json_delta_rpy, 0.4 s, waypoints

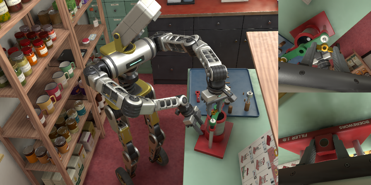R 484 120 919, 51 26 -82, -45 89 0, 39. L 583 74 1166, 0 0 -100, -26 -97 0, 38. Base. Camera 1108 -613 2031, -65 39 -65, 60 79 -11

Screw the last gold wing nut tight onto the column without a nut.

{"right": {"position": {"x": -0.2, "y": 0.3, "z": 0.4}, "rotation": {"roll": -0.2, "pitch": 0.5, "yaw": -0.2}, "grip": 0.25}, "left": {"position": {"x": -0.2, "y": 0.4, "z": -11.4}, "grip": 0.29}}
